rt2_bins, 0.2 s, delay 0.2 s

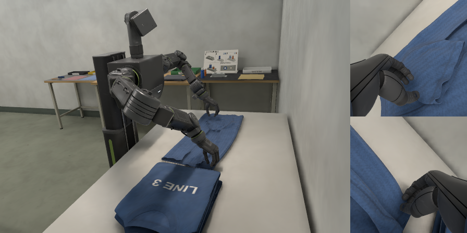R 439 -177 24, -7 0 -100, 100 1 -7, 6, tips 12 30 105, 18 48 105, 3 49 105, -10 49 102, -23 51 92. L 347 318 57, 0 0 -100, -100 -1 0, 22, tips 12 -22 104, 18 -57 105, 3 -57 105, -11 -57 102, -23 -58 92. Base. Camera 646 -1082 583, -34 88 -34, 94 34 -8

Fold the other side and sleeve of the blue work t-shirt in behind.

0 128 128 127 128 128 128 235 128 128 128 128 128 128 128 128 128 128 128 128 128 128 128 128 128 128 128 128 128 185 128 128 128 128 128 128 128 128 128 128 128 128 128 128 128 128 128 128
